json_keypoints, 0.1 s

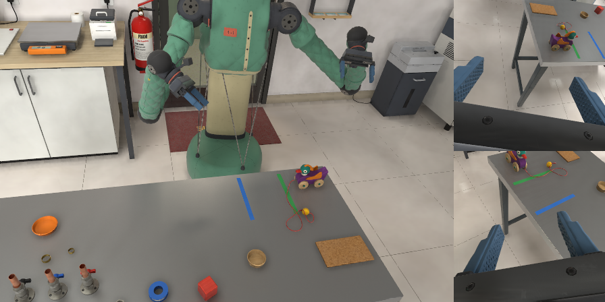R 780 -168 238, 41 74 -53, 91 -26 34, 69. L 577 462 274, 87 -14 -47, -13 -99 5, 110. Camera 1816 -163 899, -76 7 -64, 3 100 7
{"right": {"points": [731.3, -256.9, 301.7, 740.0, -156.4, 223.1, 820.3, -179.2, 252.8]}, "left": {"points": [472.1, 478.3, 330.3, 568.3, 397.5, 277.0, 585.0, 526.3, 270.5]}}

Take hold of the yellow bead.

{"right": {"points": [766.7, -210.3, 298.7, 776.0, -112.7, 216.5, 856.6, -138.1, 243.1]}, "left": {"points": [472.3, 478.2, 330.1, 568.5, 397.4, 276.9, 585.3, 526.1, 270.5]}}
